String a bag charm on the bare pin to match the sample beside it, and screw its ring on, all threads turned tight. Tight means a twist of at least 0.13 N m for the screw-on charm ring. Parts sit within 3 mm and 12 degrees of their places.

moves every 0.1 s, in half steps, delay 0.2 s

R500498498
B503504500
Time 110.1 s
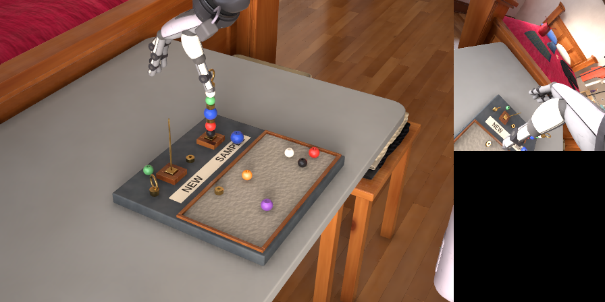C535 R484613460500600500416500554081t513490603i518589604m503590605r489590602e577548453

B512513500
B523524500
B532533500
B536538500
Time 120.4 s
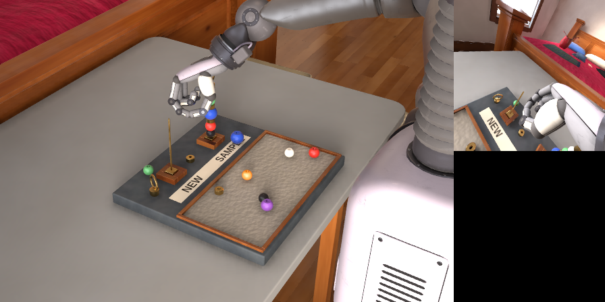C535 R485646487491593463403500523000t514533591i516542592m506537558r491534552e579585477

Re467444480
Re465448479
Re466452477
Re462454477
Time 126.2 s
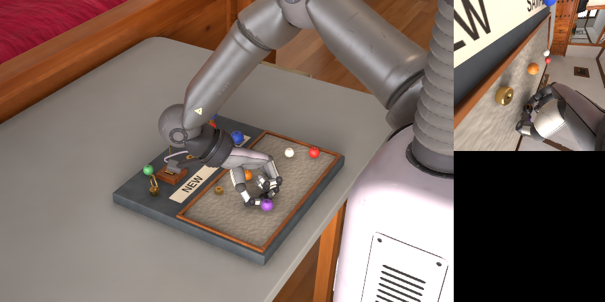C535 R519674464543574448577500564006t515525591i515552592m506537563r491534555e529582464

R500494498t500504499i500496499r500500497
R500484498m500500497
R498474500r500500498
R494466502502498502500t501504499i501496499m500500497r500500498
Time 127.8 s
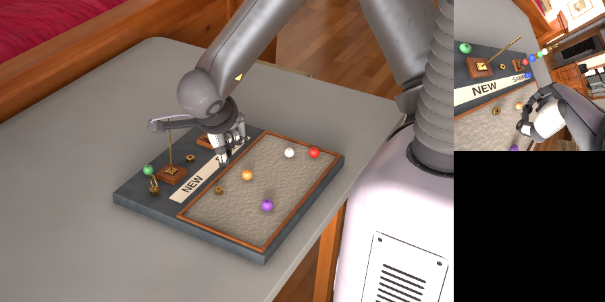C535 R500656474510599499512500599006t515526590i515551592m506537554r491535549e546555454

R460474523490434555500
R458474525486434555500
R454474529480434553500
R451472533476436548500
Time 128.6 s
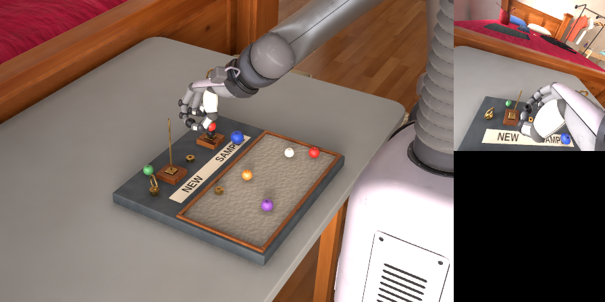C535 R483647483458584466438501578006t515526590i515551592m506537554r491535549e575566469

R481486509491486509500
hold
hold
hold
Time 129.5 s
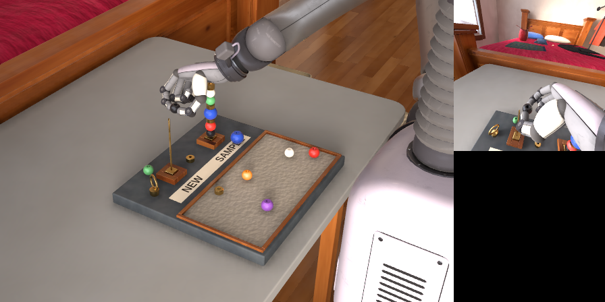C535 R478643485457576451427503568006t515526590i515551592m506537554r491535549e568565468

R495506492494500494500
R498510496
R500524498
R500540498
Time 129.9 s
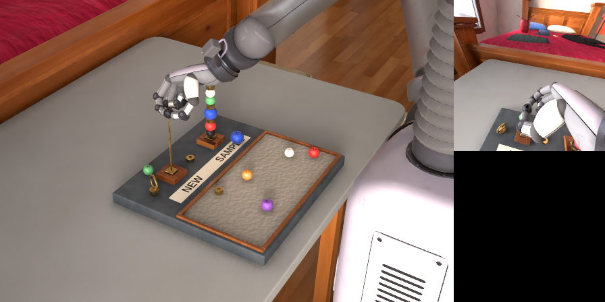C535 R476644483462576447427511568006t515526590i515551592m506537554r491535549e562562466

R500560498
R500576498
R500586498
R500584500
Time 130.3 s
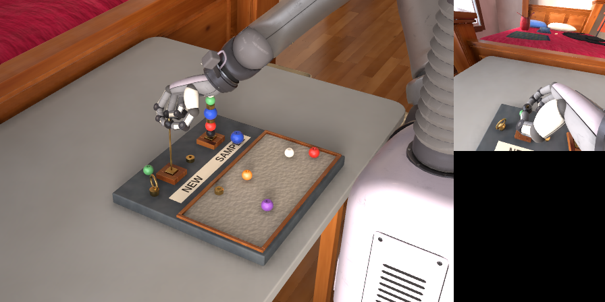C535 R476652482463576447427511568006t515526590i515551592m506537554r491535549e563570471

R500572500
R500558498
R500538498
R500522498
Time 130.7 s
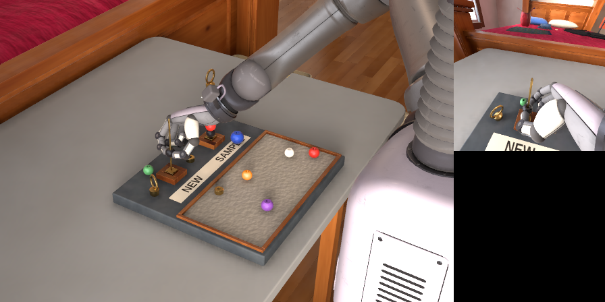C535 R476667483463576447427511567006t515526590i515551592m506537554r491535549e564583477

hold
R500502498
hold
hold
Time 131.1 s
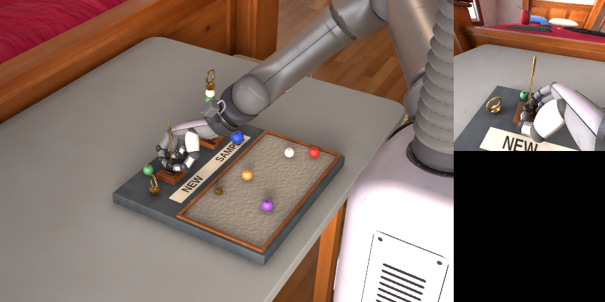C535 R476671482463576447427511568006t515526590i515551592m506537554r491535549e564586478

Rt501502500i500498499
R502498500t500499500i500499500
R504498502t500498500i500502500
R506496504t500497500i500503500
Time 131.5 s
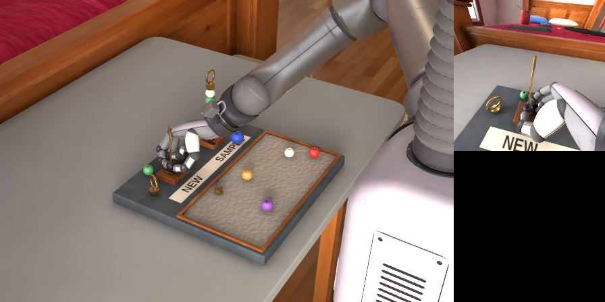C535 R476671482463576447427511568006t515525591i515551592m506537554r491535549e564586478

R510490505t500496500i500504500
R516484507500502500500t499493500i499509500m500500502r500499502
R531480510502514498500t498492501i498511500m500500505r500499504
R547480514504530498500t499495500r500499505
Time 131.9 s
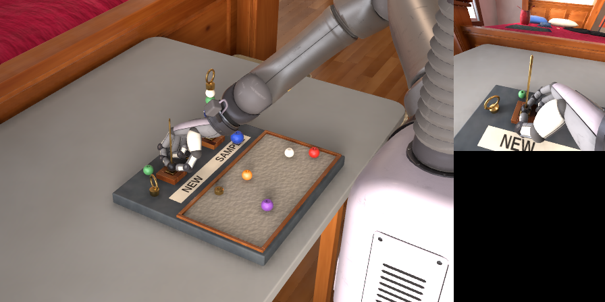C535 R477670484463576447427511568012t515521591i515555592m506537554r491535549e565585478

R565484513506554496500m500500505e626546501
R574488509507572492500r500500503e643582497
R576492506507584490500m499500503e617588491
R572494505507590488500e569562491
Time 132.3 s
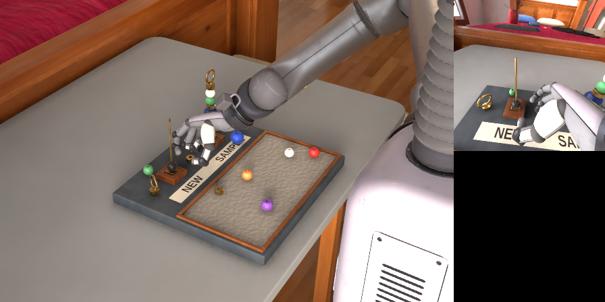C535 R486668487453578459444510582023t514515591i513564592m506537560r491534554e584591478

R566494507507594488500e516524497
R562496507507596486500e469486508
R560498506505596486500
R556500506501596484500
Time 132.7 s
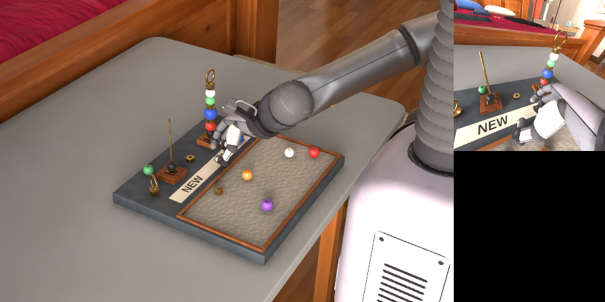C535 R498667489444582490496509599023t514515591i513565592m505537562r491534555e591598477

R554502506499598484500
R552502506497598484500
R552502506495598486500
R552502508493598487500
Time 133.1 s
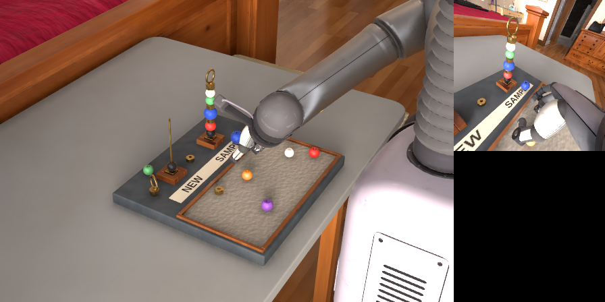C535 R509667491455587521553507585023t514515591i513565592m505537562r491534555e577591479

R552502508493598487500
R551502510491596489500
R553502510489594491500
R557502512486594495500
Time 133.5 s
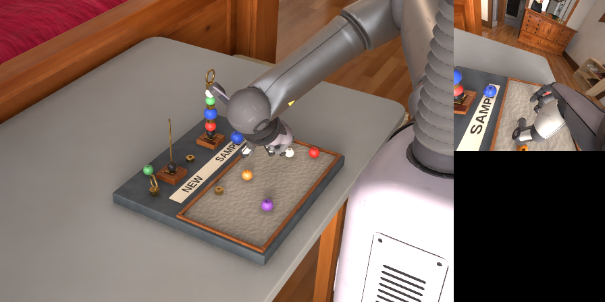C535 R519667493480591537592504540023t514515591i513565592m505537562r491534555e567590479

R563502515486594497500e520524505
R565502517488590497500e534524504
R563504517490578499500
R555504514492562499500
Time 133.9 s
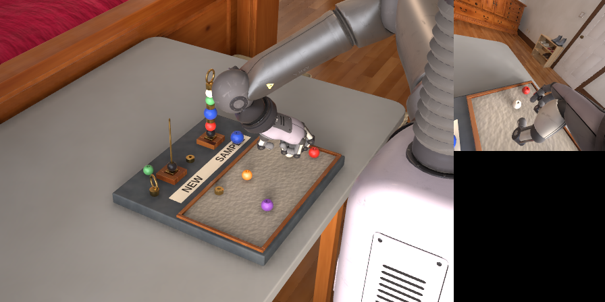C535 R530668496504594534598502483023t514515591i513565592m505537562r491534555e570593480

R543502509494542500500
R530500506496526500500
hold
R506498500
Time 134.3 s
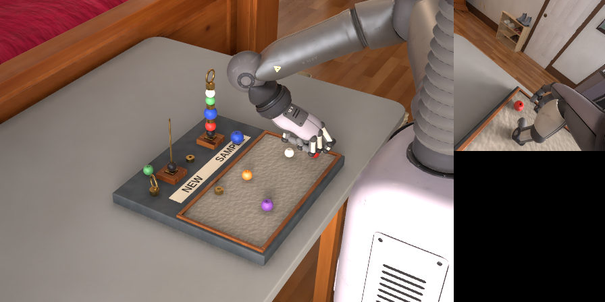C535 R540669498515596525586500449023t514515591i513565592m505537562r491534555e576596480

hold
R500498498500500500500
hold
R500502498t500504500i501495500
R502512502t500505500
R506522506t500504500i501494500
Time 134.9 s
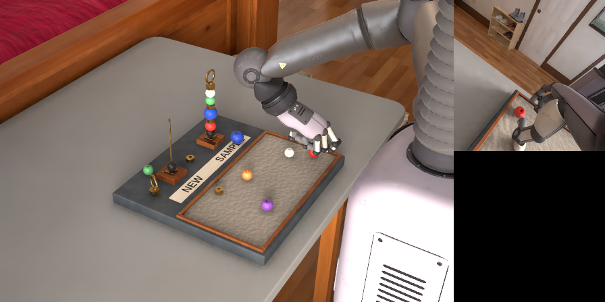C535 R542669498516596524584500446023t514515591i513564592m505537562r491534555e577596480

R506528506i500494500
R504528504t500502500i500494500
R502518500t500502500i500494500
Rt501503500i501494500
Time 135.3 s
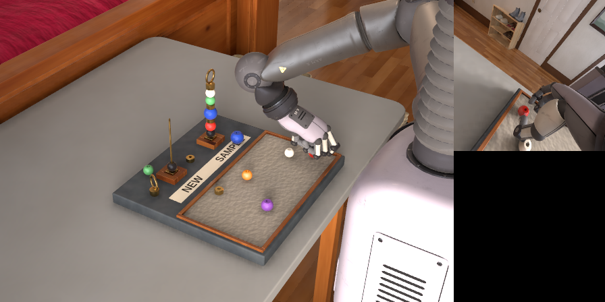C535 R543673499516596524584499446015t514520591i514557592m505537562r491534555e575597480

Rt501503500i501494500
hold
Rt499501499i500498498m500500499
Rt500503498i501496497m500500497r500500497
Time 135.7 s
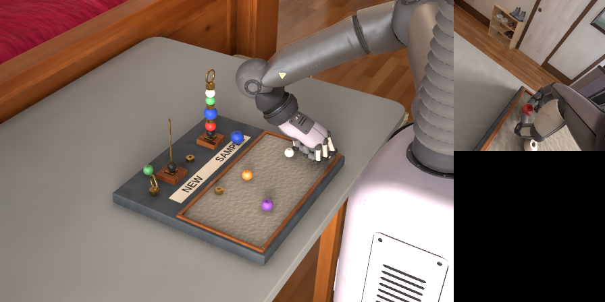C535 R543675499516596524584500446009t515522591i515551593m505537562r491534555e575598480

hold
Rt500505498i500495498m500500497
R500490498t500504499i500495498m501500497r500500498
R498480498t500503499r500500498
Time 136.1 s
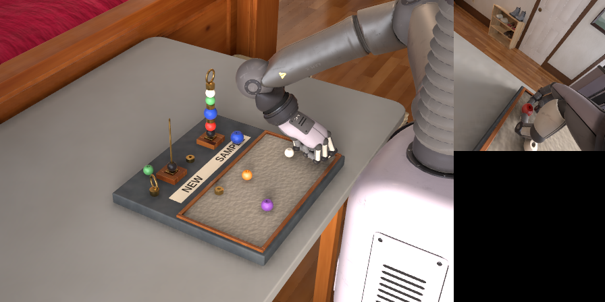C535 R543675499516596524584500446008t515523590i515551592m505537560r491534553e575598480

R490468493m500500497r500500498
R479458486
R458444473502494500500m500500498r500501498
R439430461500486500500e458448493
